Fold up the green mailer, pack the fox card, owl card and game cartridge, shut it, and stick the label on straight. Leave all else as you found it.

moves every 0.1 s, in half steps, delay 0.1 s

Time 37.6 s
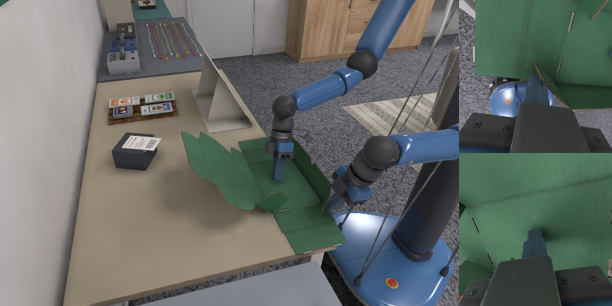C536 R537672449493593465478533592000e609599508 L567663409474594520476474593000e661607420

L449480532507502497500
L459480545511502498500
L473488554515502495500
L486498560517504492500
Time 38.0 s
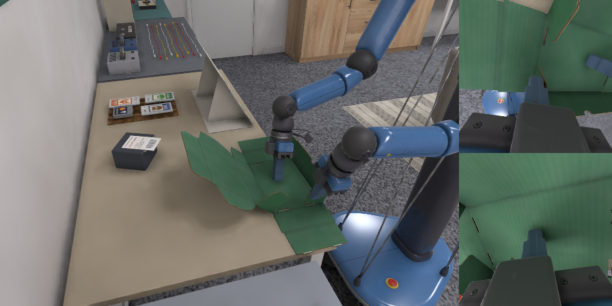C536 R537672449493593465478533592000e609599508 L557658417476594526476468592000e650606418

L497508560518506490500
L507520559520508487500
L516530553517508485500
L526536545512508484500
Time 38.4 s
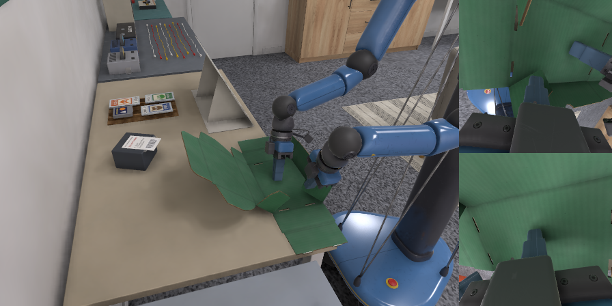C536 R537672449493593465478533592000e609599508 L558661430486591540477458588000e645604418

L524528532508506488500
L512514515
L494484491494498506500
L477444469483490523500
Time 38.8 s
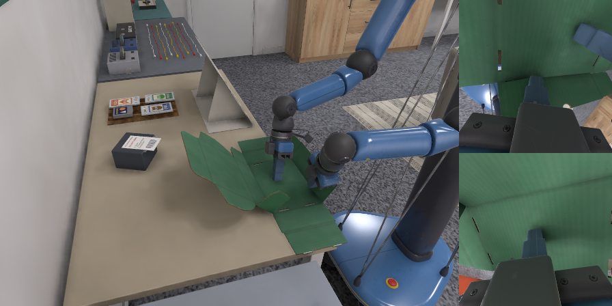C536 R537672449493593465478533592000e609599508 L562665435493590543477456587000e644604419

L485428453474484533500
L515434448466482538500
L537450445463484540500
L548472443463486540500
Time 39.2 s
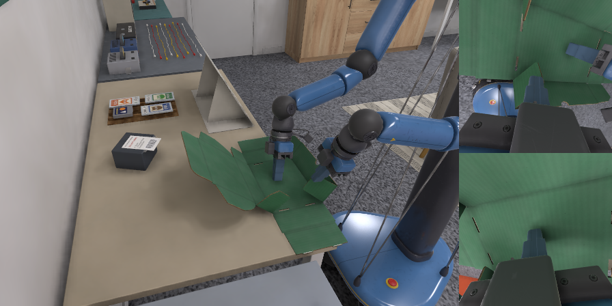C536 R537672449493593465478533592000e609599508 L562651425466591522477469592000e657607421

L549500441466488542500
L546526439466492545500
L544542435466494545500
L541552436468494546500
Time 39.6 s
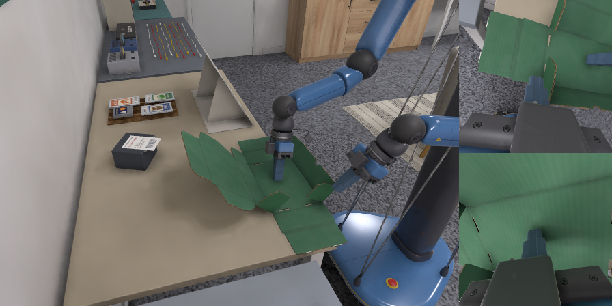C536 R537672449493593465478533592000e609599508 L573652412437578496477486596000e685606424

L537560443470494543500
L528572449475496536500
L517576459481496526500
L503566473
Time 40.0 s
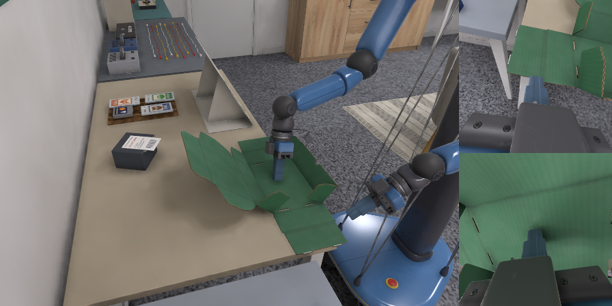C536 R537672449493593465478533592000e609599508 L580666400418554480476498597000e699602429

L493558486498500503500
L487552487
L475536484
L460512484
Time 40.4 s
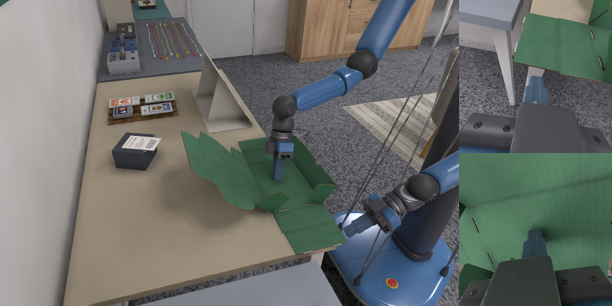C536 R537672449493593465478533592000e609599508 L578678397416550478474500597000e692604429

L464480486
L478454490
L490438501
L492430509
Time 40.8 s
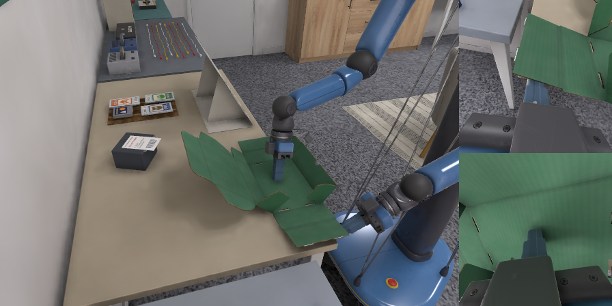C536 R537672449493593465478533592000e609599508 L572672395416550479475500597000e688605428

L490430520
L486434529501500498500
L485440538503500492500
L484448547504500486500
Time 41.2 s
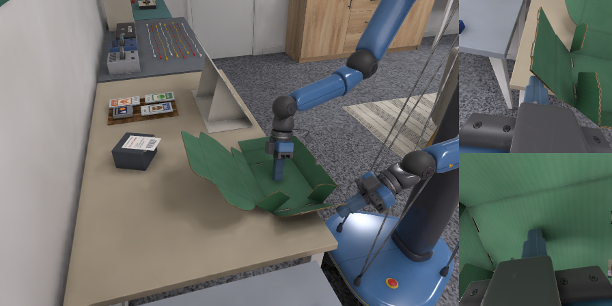C536 R537672449493593465478533592000e609599508 L570657400417552479475500597000e693604427

L482456555504498483500
L480462558504500483500
L478472564503500488500
L480482565504500490500
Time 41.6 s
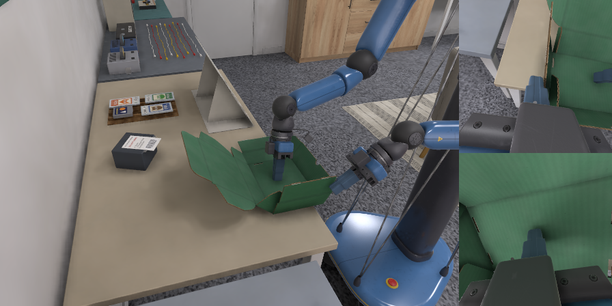C536 R537672449493593465478533592000e609599508 L567648412424562480475500597000e692605422

L486490544
L494498513
L506512468
L516524430
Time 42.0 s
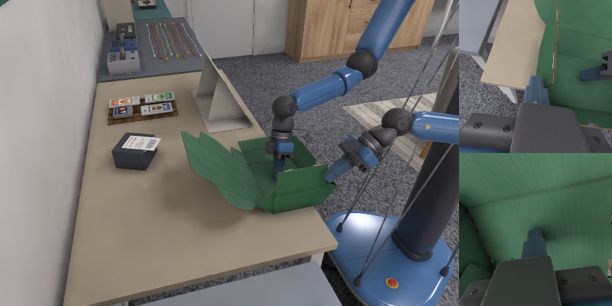C536 R537672449493593465478533592000e609599508 L565646419426564481475500597000e687606419

L521538419
L519550422
L517566433
L513572446
